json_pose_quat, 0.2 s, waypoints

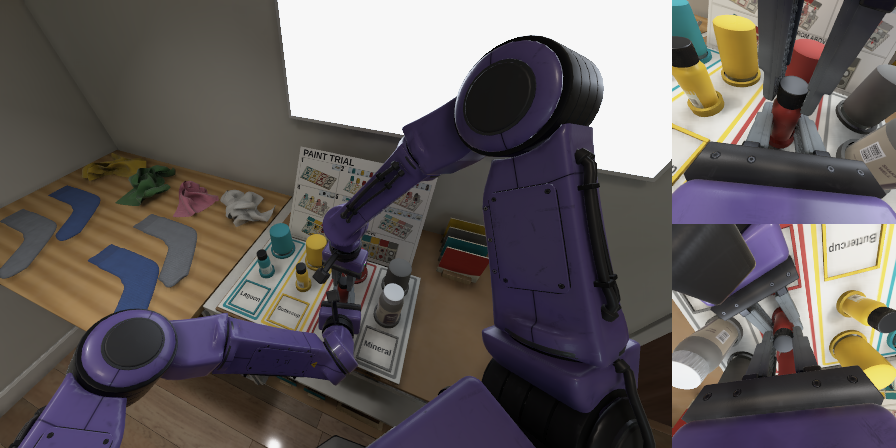R 438 -231 110, 0 0 -100, 79 61 0, 26. L 440 -232 59, 76 -53 -38, -57 -82 0, 32. Base. Camera 122 -39 684, 63 -33 -70, -47 -88 0
{"right": {"position": [0.438, -0.231, 0.110], "rotation": [0.001, -0.443, -0.897, 0.000], "gripper": 0.026}, "left": {"position": [0.440, -0.232, 0.059], "rotation": [0.168, 0.791, -0.250, 0.533], "gripper": 0.032}, "base": [0.000, 0.000, 0.000]}

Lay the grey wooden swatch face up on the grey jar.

{"right": {"position": [0.438, -0.231, 0.109], "rotation": [0.001, -0.676, -0.737, 0.000], "gripper": 0.016}, "left": {"gripper": 0.022}}
